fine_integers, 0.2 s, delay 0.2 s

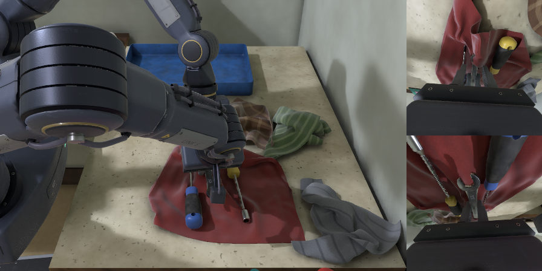R 481 -52 42, -3 56 -82, -100 -5 0, 13. L 478 -14 51, 1 -30 -96, 100 5 -1, 38. Base. Camera 398 -712 611, 9 80 -59, 99 -11 0
48078,-5240,4154,-19327,18338,5978,1294,47847,-1408,5095,20064,21103,-3100,3809,0,0,0

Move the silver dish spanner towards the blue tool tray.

48077,-5240,4179,-19325,18343,5966,28,47667,-73,5995,20101,20776,-3353,3809,0,1,0
